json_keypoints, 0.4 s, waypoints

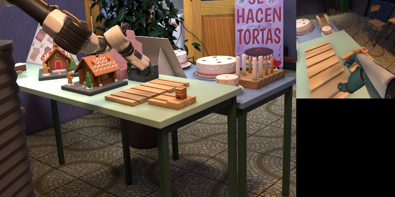R 406 -527 123, 45 30 -84, 22 -95 -23, 58, tips 15 10 125, 24 83 125, 6 83 125, -10 40 66, -22 39 59. Base. Camera -1255 -1078 536, 92 29 -29, 28 -96 -7
{"arm": {"points": [351.6, -563.4, 224.2, 397.0, -489.6, 132.3, 414.3, -564.0, 114.6], "thumb": [14.7, 9.9, 124.5], "index": [23.7, 83.4, 125.5], "middle": [6.2, 83.4, 125.2], "ring": [-9.6, 39.7, 66.1], "little": [-21.6, 39.0, 59.1]}, "base": [0.0, 0.0, 0.000]}

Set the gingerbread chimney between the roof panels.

{"arm": {"points": [352.8, -563.3, 224.0, 397.9, -489.5, 132.0, 415.2, -564.1, 114.2], "thumb": [14.8, 10.6, 124.4], "index": [23.6, 83.0, 125.5], "middle": [6.2, 83.6, 125.2], "ring": [-9.6, 39.7, 66.2], "little": [-21.2, 38.3, 58.2]}, "base": [-16.8, -17.8, -0.017]}
